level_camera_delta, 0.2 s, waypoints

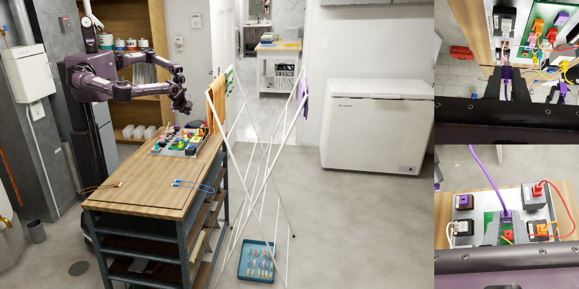R -216 662 1886, 17 73 66, 97 0 -25, 15. L -317 664 2005, -17 73 -66, 97 0 -24, 15. Base. Camera 848, -2 43 90, 100 4 0

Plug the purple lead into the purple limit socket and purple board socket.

R498498498500500500485 L498498498500500500485 B501527505
